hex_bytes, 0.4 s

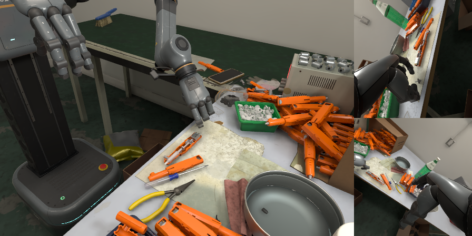R -201 156 403, 0 100 0, 82 0 -58, 96, tips 17 -13 122, 29 106 123, 6 107 125, -18 107 121. L 79 419 584, 34 94 0, -25 9 96, 15, tips 17 -24 107, 26 -68 109, 6 -44 75, -13 -40 66. Camera 1192, 1 57 82, 100 -2 0

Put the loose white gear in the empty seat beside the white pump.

80080080080080080000080080080080080080080080080080080080082582184A7D57FC7CFE788007E07FA7FA82B7FE800800800800800800
